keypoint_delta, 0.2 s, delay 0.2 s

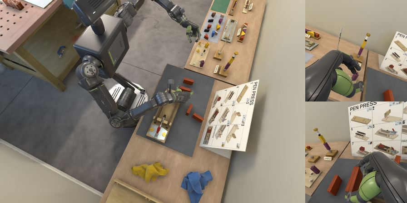R 190 884 468, 27 61 74, 94 1 -35, 44, tips 15 5 124, 15 85 125, 6 45 63, -10 42 56, -22 42 51. L 265 819 810, 11 58 -80, -99 0 -14, 27, tips 15 -26 124, 24 -68 125, 7 -68 125, -10 -40 66, -21 -39 59. Base. Camera 1030, -2 92 40, 100 2 0

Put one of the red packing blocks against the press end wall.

R425510479521500493491501500t501517500i501484499m500500500r500500501l500500500 L500500500496501499504501501t501500500r500500499l500500500
